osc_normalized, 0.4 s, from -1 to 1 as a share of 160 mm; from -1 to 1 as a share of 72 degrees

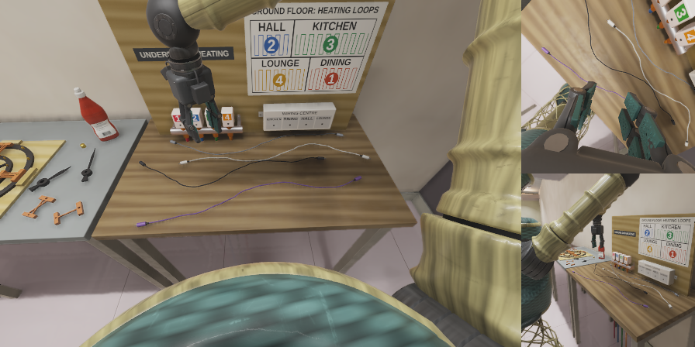R 589 31 262, 0 -2 -100, 45 -89 1, 50. Base. Head -12 49. Camera 126 -17 595, 64 -14 -76, -22 -98 0

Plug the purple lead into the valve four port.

[-0.055, 0.609, -0.312, -0.001, 0.000, 0.093, 0.11, 0.000, 0.000, 0.000, 0.000, 0.000]
